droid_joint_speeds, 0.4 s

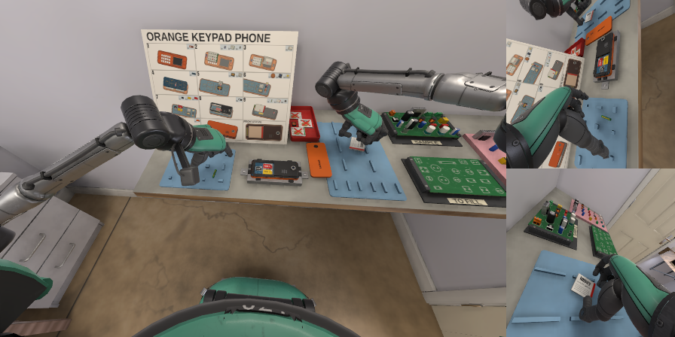R joints 100 26 -114 68 75 -109 152, 564 -279 27, 3 -17 -98, -34 -93 15, 27, tips 16 18 106, 16 77 107, 6 43 75, -10 40 66, -22 39 60. L joints 38 55 -39 134 48 -78 5, 425 147 48, 14 23 -96, -66 75 8, 73, tips 15 13 123, 15 -106 124, 6 -43 75, -9 -40 66, -21 -39 59. Torso joints 240. Base. Head 5 46. Camera 135 7 428, 59 6 -80, 8 -100 -1

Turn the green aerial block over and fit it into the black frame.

[0.00, 0.00, 0.00, 0.00, 0.00, 0.00, 0.00, 0.71, 0.000, 0.000, 0.000, 0.000, 0.000, 0.000, 0.000, 0.000, 0.000, 0.000, 0.000, 0.000, 0.000, 0.000, 0.000, 0.02, 0.08, 0.07, -0.22, 0.65, 0.24, -0.75, 0.52, 0.000, -0.046, -0.004, 0.000, 0.046, -0.003, 0.000, 0.000, 0.000, 0.000, 0.000, 0.000, 0.000, 0.000, 0.000, 0.000, 0.000, 0.000, 0.000, 0.00, 0.00]
